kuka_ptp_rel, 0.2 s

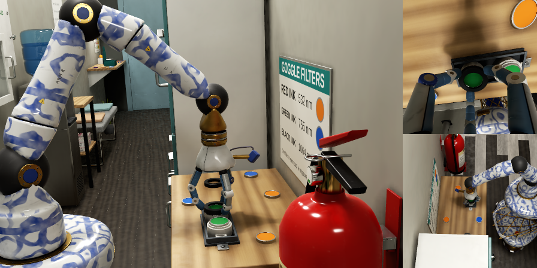R joints -22 24 -27 112 14 48 132, 479 -9 46, 0 -1 -100, -82 -58 1, 51, tips 0 -26 146, 32 19 146, -31 20 146. Torso joints 515. Camera 136 -942 461, 31 92 -24, 94 -33 -5

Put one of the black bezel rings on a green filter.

PTP_REL {A1 -3.80, A2 1.32, A3 -5.37, A4 -0.31, A5 3.35, A6 0.88, A7 20.29}
GRIP(36.2)
SET_thumb({thumb_x 0.0, thumb_y -1.2, thumb_z 1.2})
SET_index({index_x -1.5, index_y -0.2, index_z -0.4})
